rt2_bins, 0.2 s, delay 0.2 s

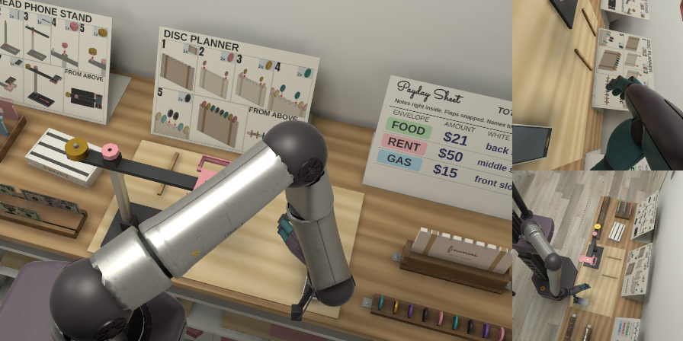R 460 -268 141, 59 -23 -77, 45 89 8, 96, tips 16 -33 109, 21 127 110, 4 127 111, -12 128 108, -30 123 86. Base. Camera -233 -294 1359, 57 13 -81, 27 -96 3

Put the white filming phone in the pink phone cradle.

0 125 120 111 121 117 153 0 128 128 128 128 128 128 128 128 128 128 128 128 128 128 128 128 128 128
